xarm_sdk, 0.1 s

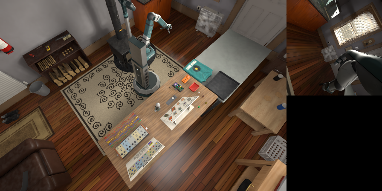R 589 -1 177, 29 -26 -92, 92 34 20, 46, tips 15 5 125, 15 88 126, 6 44 74. Base. Camera -859 -1021 1551, 25 35 -90, 71 -70 -7
arm.set_servo_cartesian([588.8, -0.7, 176.6, 167.9, 19.7, 106.2])
arm.set_gripper_position(404)
arm.move_thumb(14.8, 5.3, 124.6)
arm.move_index(15.3, 88.4, 125.7)
arm.move_middle(6.1, 43.5, 74.3)
base.move(0.0, 0.0, 0.0)

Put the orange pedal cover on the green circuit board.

arm.set_servo_cartesian([588.1, -0.8, 177.0, 167.8, 19.8, 106.1])
arm.set_gripper_position(403)
arm.move_thumb(15.1, 5.8, 124.3)
arm.move_index(15.4, 88.6, 125.7)
arm.move_middle(6.0, 43.1, 74.0)
base.move(62.1, -3.6, -7.4)
